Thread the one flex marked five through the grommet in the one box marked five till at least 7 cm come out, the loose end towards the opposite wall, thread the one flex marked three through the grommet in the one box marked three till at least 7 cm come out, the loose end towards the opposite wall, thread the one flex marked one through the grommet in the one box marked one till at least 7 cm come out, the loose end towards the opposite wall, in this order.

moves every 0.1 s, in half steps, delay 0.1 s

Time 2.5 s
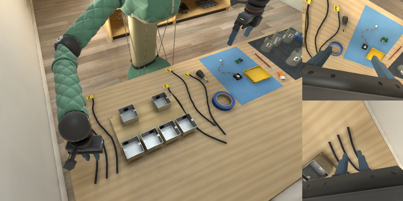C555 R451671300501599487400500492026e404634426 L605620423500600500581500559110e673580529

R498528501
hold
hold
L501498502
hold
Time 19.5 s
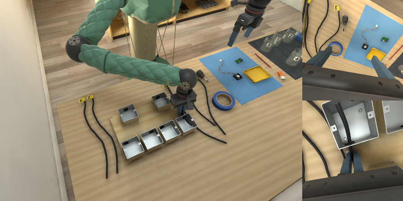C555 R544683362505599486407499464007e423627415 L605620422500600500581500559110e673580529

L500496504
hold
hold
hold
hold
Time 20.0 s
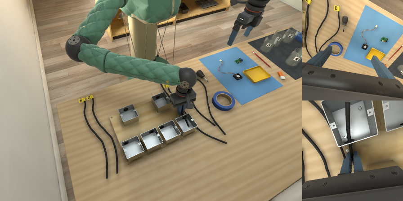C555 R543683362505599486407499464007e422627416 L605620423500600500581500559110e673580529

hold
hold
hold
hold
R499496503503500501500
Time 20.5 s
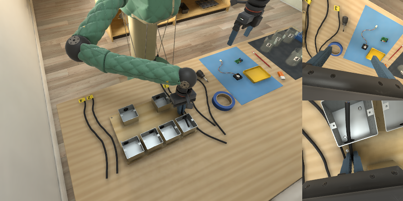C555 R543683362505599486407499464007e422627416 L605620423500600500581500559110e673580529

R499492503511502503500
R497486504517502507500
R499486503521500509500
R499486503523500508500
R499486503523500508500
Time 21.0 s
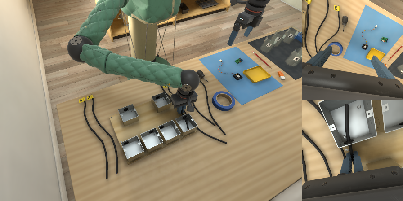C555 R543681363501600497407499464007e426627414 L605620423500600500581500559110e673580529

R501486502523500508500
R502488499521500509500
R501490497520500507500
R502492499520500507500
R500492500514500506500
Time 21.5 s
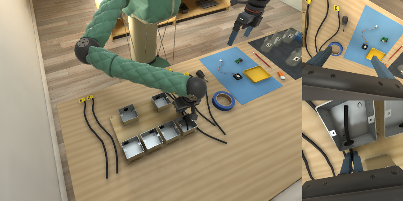C555 R543679362493598517407500464007e434627412 L605620423500600500581500559110e673580529

hold
R501496502
hold
hold
hold
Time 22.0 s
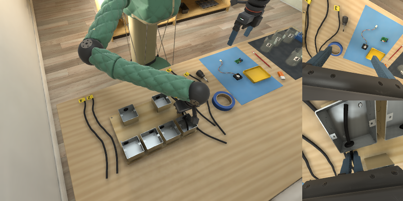C555 R543679362491597523407500464007e437627411 L605620423500600500581500559110e673580529

R500498500497494499500
R498500496492488498500
R497500495488482495500
R498502492485478492500e494496501
R500504491481478490500
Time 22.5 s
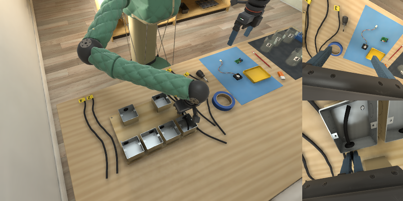C555 R543679361491598518410500457007e436627411 L605620423500600500581500559110e673580529

R502504490477480487500
R504504491476484485500
R507502492478490485500
R504500495485494490500
R504498498
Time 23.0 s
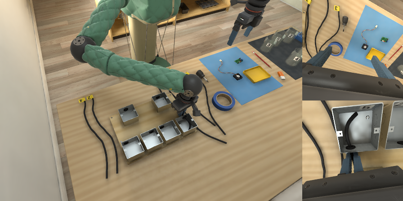C555 R543681359500600499418499443007e428626413 L605620423500600500581500559110e673580529

hold
hold
hold
hold
hold
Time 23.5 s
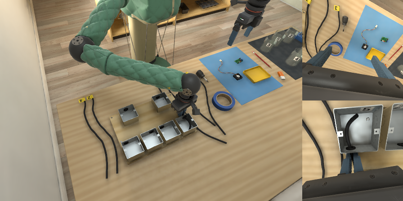C555 R543681358502600496418499442007e427626414 L605620423500600500581500559110e673580529

R499496503500500500500
hold
hold
hold
hold
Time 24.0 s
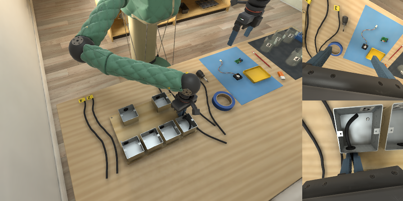C555 R543681358502600497418500442007e427626414 L605620423500600500581500559110e673580529

hold
hold
hold
R499496503500500500519
hold
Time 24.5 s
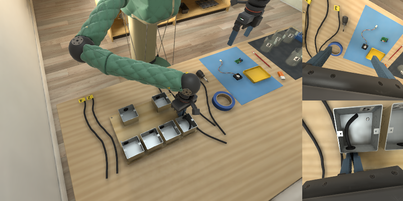C555 R543681358502600497418500442007e427626414 L605620423500600500581500559110e673580529

hold
hold
hold
hold
hold
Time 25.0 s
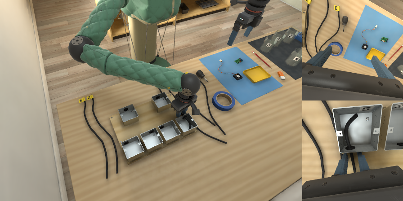C555 R543681358502600497418500442026e427626414 L605620423500600500581500559110e673580529

R502474504497500499500
R504448503
R509420504499502498500 L500496504
R522412507499504498500
R555426498496506497500
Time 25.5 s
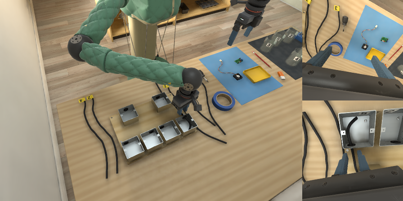C555 R544672358503600496418500443026e427624413 L605620423500600500581500559110e673580529

R586460488496508497500
R606484482495510498500e606500473
R605496480494512497500e604502478
R605498480493512495500
R600506483493510495500
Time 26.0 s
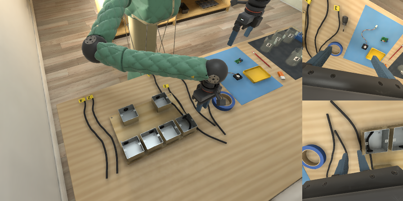C555 R566662355505600492414500450026e446621408 L605620422500600500581500559110e672580529

R585532486494508497500
R567556489495506498500
R538564495
R512550501497502499500 L498498501
R498526501
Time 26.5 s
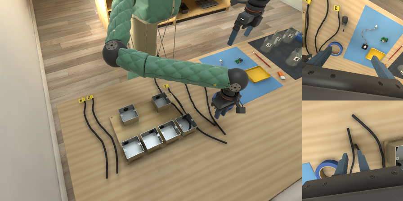C555 R586673351506599488411500455026e465626407 L605620423500600500581500559110e672580529

R499508503
hold
R502496504 L503496505
R503498501500500500497
R506508490
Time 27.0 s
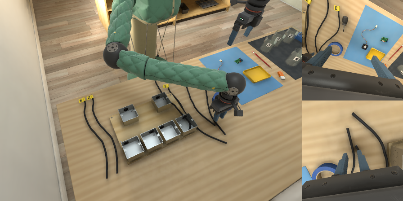C555 R586677351507599487410500456026e465628407 L605620423500600500581500559110e673580529

R511520478
R514528475497498499500
R513532477
R507528487
R504520498500500500500
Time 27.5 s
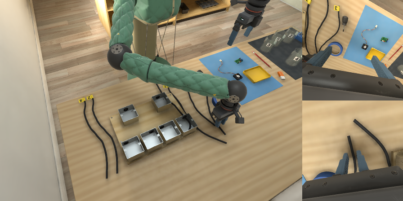C555 R589683345507599486411500455023e470630407 L605620423500600500581500559110e673580529

R502510504 L499496503
R500506504
hold
hold
R500504504500500500477
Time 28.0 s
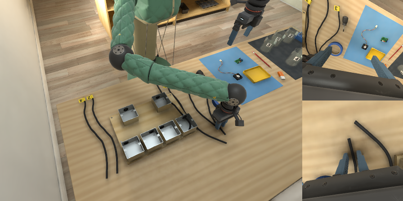C555 R589685344507599486411500455023e471631407 L605619423500600500581500559110e672580529

hold
hold
hold
hold
hold
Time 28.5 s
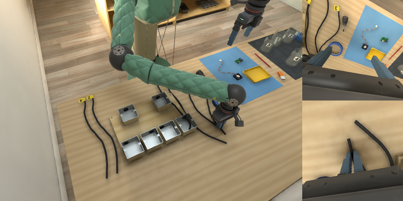C555 R589686345507599486411500455007e471632408 L605620423500600500581500559110e672580529

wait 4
R497498504
hold
hold
hold
R498476505
R498450508e512480496
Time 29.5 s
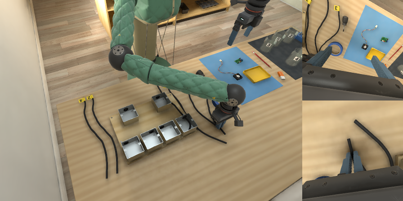C555 R589686345507599486411500455007e470632408 L605620423500600500581500559110e672580529

R491420514 L500496504
R485402522
R475396529
R469396535
R465398537
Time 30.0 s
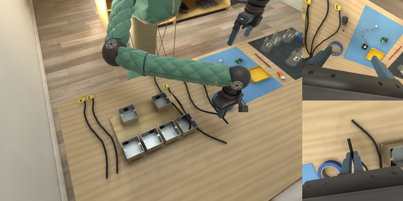C555 R585664350507599486411500455007e465624406 L605619423500600500581500559110e673580529

R463398538e480464497
R464398539e478460498
R464396539
R463398538
R461396537
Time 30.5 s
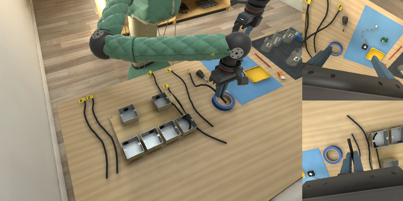C555 R575637359507599486411500455007e455613406 L605620423500600500581500559110e673580529

R455402535
R447406533
R437410531e464466505
R427416525e449448511
R419428518e444456514
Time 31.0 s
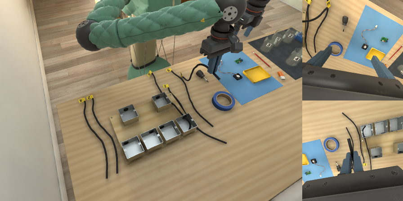C555 R560613367507599486411500455007e444604407 L605619423500600500581500559110e672580529

R409438512e437476518
R404452506503502501500e438490520
R401460501e437494522
R392470494e428504527
R393478491e427504530
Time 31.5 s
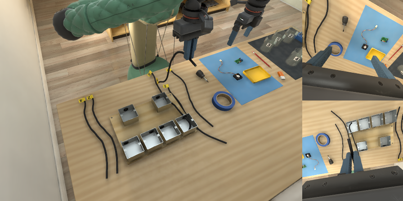C555 R535600368507599487410500456007e424596413 L605620423500600500581500559110e673580529

R390486489
R391490488
R395490486
R395492486
R393492487
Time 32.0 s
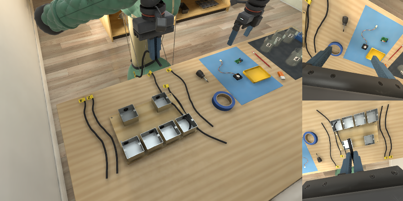C555 R505597364507599487410501456007e402597423 L605619423500600500581500559110e673580529

R389490487
R393494487
R394498484
R397512481
R401530476
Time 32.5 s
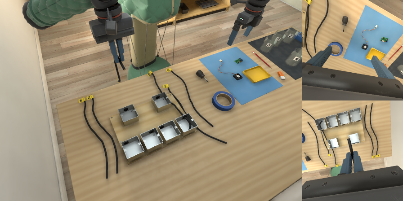C555 R476597359507599487410500456007e385599435 L605619423500600500581500559110e673580529

R423554471
R442574468
R469588467498502501500
R489596467
R506600469
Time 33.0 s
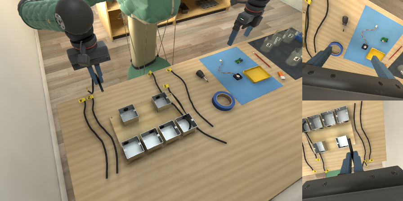C555 R460616350507599487410500457007e374601445 L605620423500600500581500559110e673580529

R513600473
R515598474
R517602473
R519600472e524516473
R519602472
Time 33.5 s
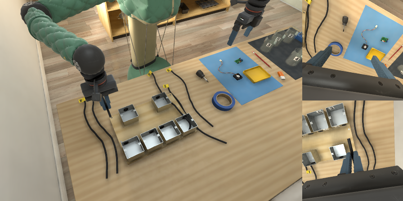C555 R463645341506599487410500457007e375605443 L605620423500600500581500559110e673580529

R516596471
R517598473
R520590478
R524578485
R528554497
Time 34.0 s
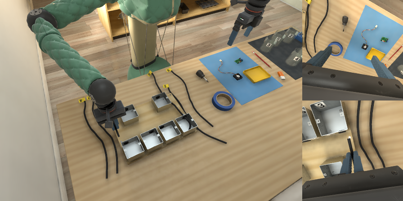C555 R468672333506599487410500457007e381610438 L605620423500600500581500559110e673580529

R528528505
R517510507
hold
hold
hold
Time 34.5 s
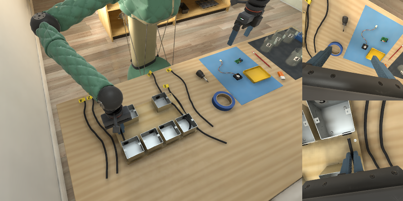C555 R473678333506599486410500457007e384613436 L605619423500600500581500559110e673580529

hold
hold
R502494504
hold
hold
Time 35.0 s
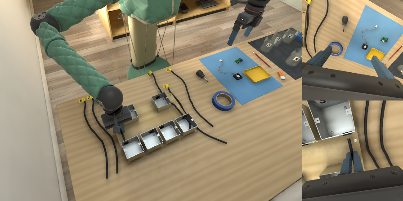C555 R473678333506599486410500457007e385613436 L605620423500600500581500559110e673580529

hold
R500496500
R504496498
R506496494
R505496493
R505496493
R505496493
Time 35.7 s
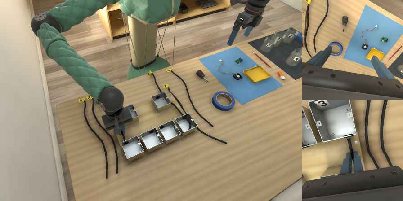C555 R474679332506599486410500457007e386613435 L605620423500600500581500559110e673580529

R505496493
R505494493e521500484
R505494493e521500484
R505496493
R505498493
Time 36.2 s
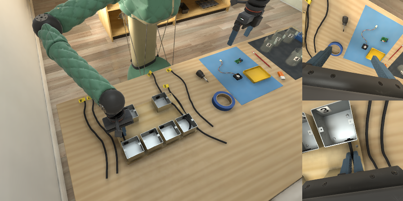C555 R475678329507599486410500457007e388613433 L605620423500600500581500559110e673580529

R504496491
R504496491
R505496493
R505496493
R505496493
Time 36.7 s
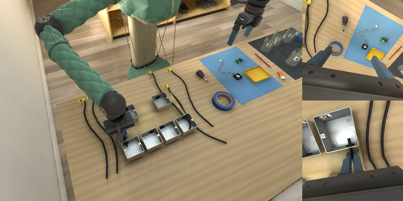C555 R477679326507599486410500457007e391613431 L605620423500600500581500559110e673580529

R505496493
R504496495
R502494499
hold
hold
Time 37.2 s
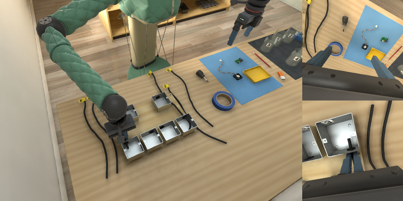C555 R478679324506599486410500457007e393614430 L605620423500600500581500559110e673580529

hold
R501496502500500500519
hold
hold
hold
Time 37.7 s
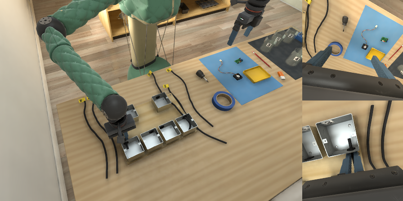C555 R478679324507599486410500457017e393614430 L605620423500600500581500559110e673580529

hold
hold
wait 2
R493500517503500501500
R487506530505500502500
R480510543506498503500
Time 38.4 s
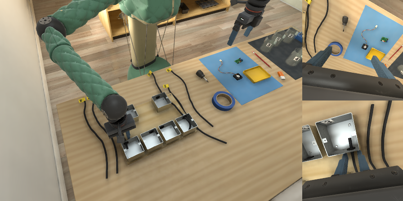C555 R477679325506599487410500457026e392614430 L605620423500600500581500559110e673580529

R479512550509498504500
R479510545509500504500
R487506534506500503500
R493502520
hold
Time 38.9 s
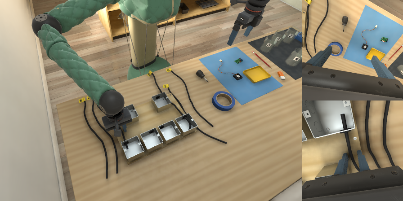C555 R472683336503600494410500456026e386613434 L605619423500600500581500559110e673580529

hold
hold
R502496504500500500474
hold
hold
R499496503
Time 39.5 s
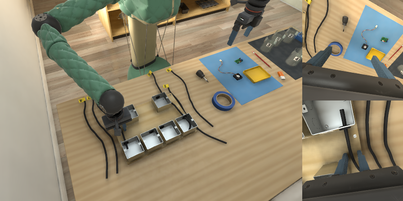C555 R472683337503600494410500456021e386613434 L605620423500600500581500559110e673580529

hold
hold
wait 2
R500494500503500501500
R503492496505498502500
R504490495506498503500
